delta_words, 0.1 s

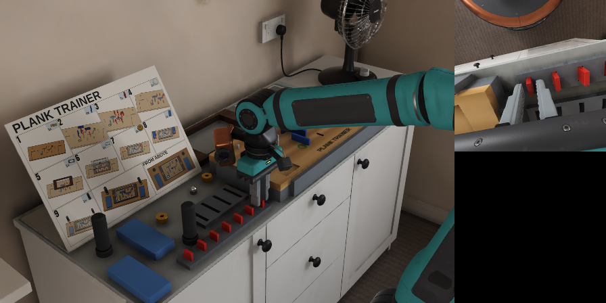R 56 746 1062, 0 100 0, -65 0 -76, 20. Camera 792, -1 50 86, 100 3 0

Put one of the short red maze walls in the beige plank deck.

R down 4 away 1 cw 1
